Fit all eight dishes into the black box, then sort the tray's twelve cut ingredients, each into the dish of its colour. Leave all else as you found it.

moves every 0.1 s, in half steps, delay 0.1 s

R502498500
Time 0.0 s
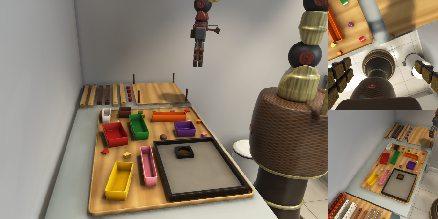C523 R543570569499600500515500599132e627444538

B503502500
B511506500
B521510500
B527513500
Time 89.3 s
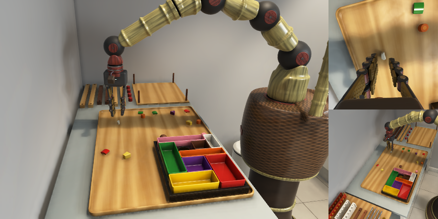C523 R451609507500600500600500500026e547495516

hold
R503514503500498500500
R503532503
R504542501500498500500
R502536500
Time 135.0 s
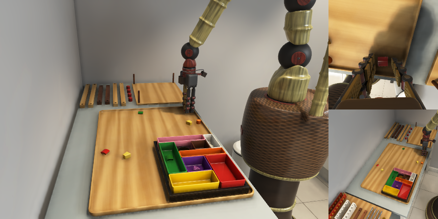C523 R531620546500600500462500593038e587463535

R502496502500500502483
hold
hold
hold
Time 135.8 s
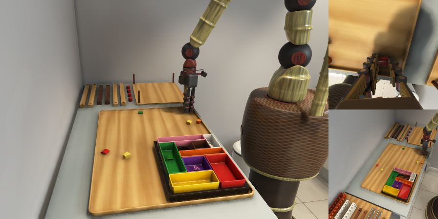C523 R531620546500600500462500593023e587463535

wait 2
R502474498
R504450491
R507434461
R514436423500502500500
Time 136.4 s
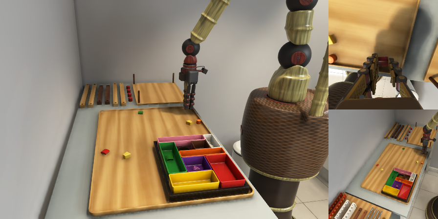C523 R531614545499600500462500593023e591461534

R517448391500504498500
R516462375500506498500
R518476369498508500500
R518482367498508500500
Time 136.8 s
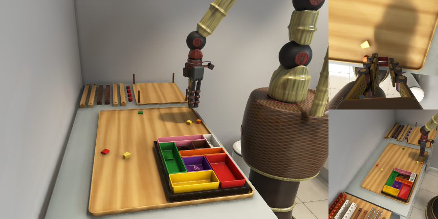C523 R534604522500600501465499594023e600455524

R522486368498506500500
R522488368498506500500
R523492366496508499500
R521496365496508499500
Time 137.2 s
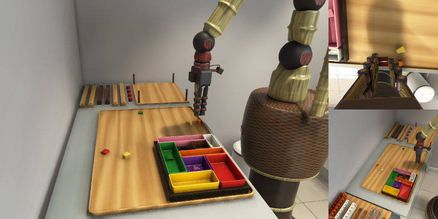C523 R538602494500600501470498595023e603453514

R519498365496508499500
R519500365496508499500
R521502365496506501500
R521504365498506502500
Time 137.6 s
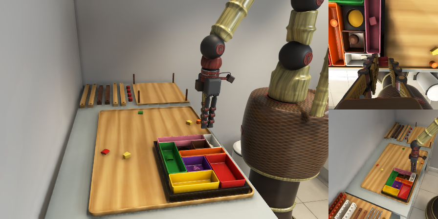C523 R542602463500600501476499597023e602456500

R521506365498506500500
R520508367496506499500
R518512375496506499500
R517514389
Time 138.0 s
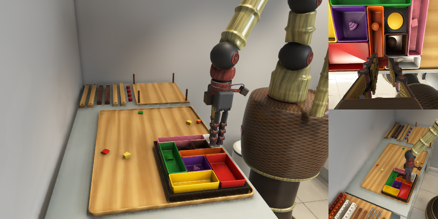C523 R546604435500600501480499598023e600461486

R515514417498504500500
R510510447
R504504474
hold
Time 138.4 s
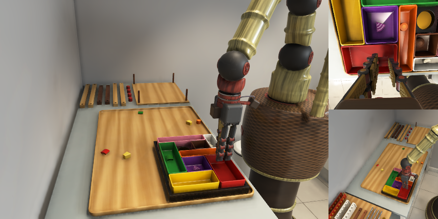C523 R548607423500600501482499598023e599464479

hold
R502496502498500502500
hold
hold
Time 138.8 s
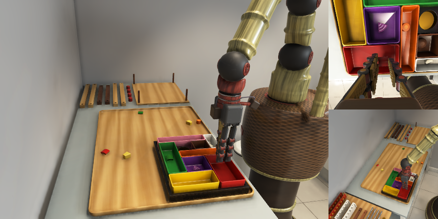C523 R547607422499600499482500598023e599465478

R504506501
R504516501
R503526503
R502530502
